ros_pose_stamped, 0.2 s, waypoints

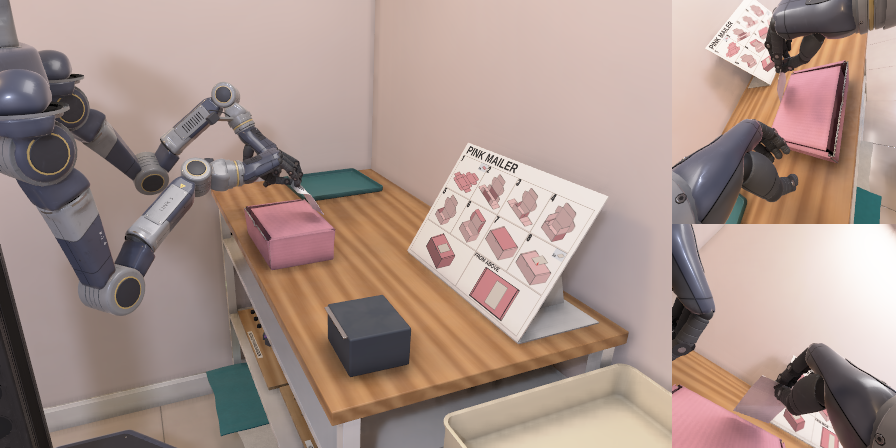R 581 41 1031, 79 4 -62, 62 1 79, 0, tips 15 41 123, 22 49 125, 5 51 124, -11 42 119, -27 49 109. L 533 213 986, -6 5 -100, -71 70 8, 31, tips 15 -24 124, 21 -69 125, 4 -70 125, -12 -70 122, -28 -73 109. Base. Camera 241 -1146 1419, 33 87 -38, 94 -35 0
right_pose: {position: {x: 0.5814, y: 0.0414, z: 1.0315}, orientation: {x: 0.626, y: 0.646, z: 0.319, w: 0.299}}
right_gripper: {position: 0.0000}
right_thumb: {thumb_x: 0.0151, thumb_y: 0.0409, thumb_z: 0.1232}
right_index: {index_x: 0.0216, index_y: 0.0488, index_z: 0.1252}
right_middle: {middle_x: 0.0048, middle_y: 0.0514, middle_z: 0.1237}
right_ring: {ring_x: -0.0113, ring_y: 0.0416, ring_z: 0.1186}
right_little: {little_x: -0.0272, little_y: 0.0487, little_z: 0.1094}
left_pose: {position: {x: 0.5326, y: 0.2126, z: 0.9859}, orientation: {x: 0.389, y: -0.921, z: -0.035, w: 0.016}}
left_gripper: {position: 0.0311}
left_thumb: {thumb_x: 0.0150, thumb_y: -0.0236, thumb_z: 0.1245}
left_index: {index_x: 0.0207, index_y: -0.0695, index_z: 0.1253}
left_middle: {middle_x: 0.0037, middle_y: -0.0700, middle_z: 0.1252}
left_ring: {ring_x: -0.0120, ring_y: -0.0701, ring_z: 0.1219}
left_little: {little_x: -0.0278, little_y: -0.0726, little_z: 0.1092}
base: {forward: 0.0000, left: 0.0000, turn_left: 0.000}

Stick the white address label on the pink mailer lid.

right_pose: {position: {x: 0.5802, y: 0.0398, z: 1.0219}, orientation: {x: 0.614, y: 0.652, z: 0.339, w: 0.286}}
right_thumb: {thumb_x: 0.0210, thumb_y: 0.0755, thumb_z: 0.1037}
right_index: {index_x: 0.0173, index_y: 0.0229, index_z: 0.1102}
right_middle: {middle_x: 0.0050, middle_y: 0.0374, middle_z: 0.1148}
right_ring: {ring_x: -0.0113, ring_y: 0.0415, ring_z: 0.1186}
right_little: {little_x: -0.0271, little_y: 0.0487, little_z: 0.1094}
left_pose: {position: {x: 0.5327, y: 0.2124, z: 0.9859}, orientation: {x: 0.389, y: -0.921, z: -0.035, w: 0.015}}
left_gripper: {position: 0.0315}
left_thumb: {thumb_x: 0.0151, thumb_y: -0.0234, thumb_z: 0.1245}
left_index: {index_x: 0.0215, index_y: -0.0699, index_z: 0.1254}
left_middle: {middle_x: 0.0037, middle_y: -0.0699, middle_z: 0.1255}
left_ring: {ring_x: -0.0121, ring_y: -0.0701, ring_z: 0.1219}
left_little: {little_x: -0.0277, little_y: -0.0724, little_z: 0.1092}
